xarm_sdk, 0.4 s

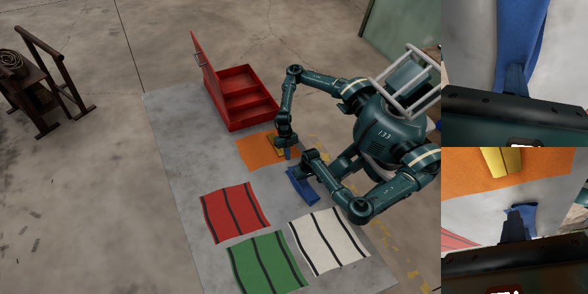R 385 -163 57, 0 46 -89, -100 1 0, 0. L 375 -24 29, -1 -1 -100, 100 -1 -1, 0. Base. Camera 987 610 1319, -19 -59 -78, -94 34 -3
right.set_servo_cartesian([385.0, -163.3, 56.9, 179.7, 27.5, -90.6])
right.set_gripper_position(0)
left.set_servo_cartesian([374.9, -23.5, 28.6, -179.6, 0.3, 89.4])
left.set_gripper_position(0)
base.move(0.0, 0.0, 0.0)

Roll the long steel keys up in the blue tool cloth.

right.set_servo_cartesian([382.0, -162.3, 60.9, 179.7, 27.5, -90.6])
right.set_gripper_position(3)
left.set_servo_cartesian([376.7, -23.6, 38.6, -179.8, 0.3, 89.3])
base.move(0.2, 0.2, 0.0)
